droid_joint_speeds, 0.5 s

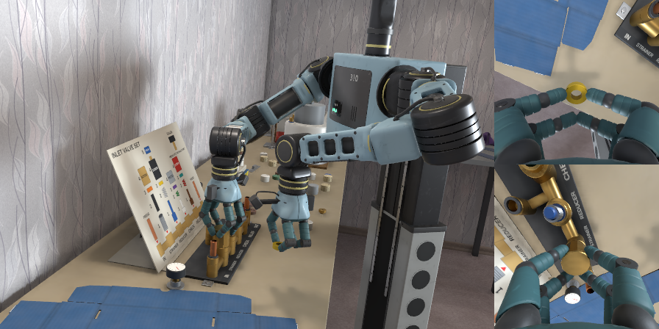R joints 55 3 -72 78 -127 95 119, 439 50 897, -1 1 -100, -63 78 1, 20, tips 21 -18 129, 19 18 130, -19 10 128, -19 -10 128. L joints 85 68 -110 132 -109 73 -22, 338 227 921, 1 0 -100, 2 -100 0, 21, tips 19 18 109, 19 -19 109, -19 -7 109, -19 7 109. Torso joints 770. Base. Camera 695 1096 1348, -27 -93 -25, -96 27 7

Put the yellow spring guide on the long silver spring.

[0.00, 0.01, 0.00, 0.02, 0.00, 0.00, 0.01, 0.79, 0.006, -0.060, 0.028, -0.004, 0.091, 0.062, -0.006, 0.063, 0.037, -0.004, -0.071, 0.048, 0.00, 0.00, 0.00, 0.00, 0.00, 0.00, 0.00, 0.94, 0.000, 0.000, 0.000, 0.000, 0.000, 0.000, 0.000, 0.000, 0.000, 0.000, 0.000, 0.000, 0.000, 0.000, 0.000, 0.000]
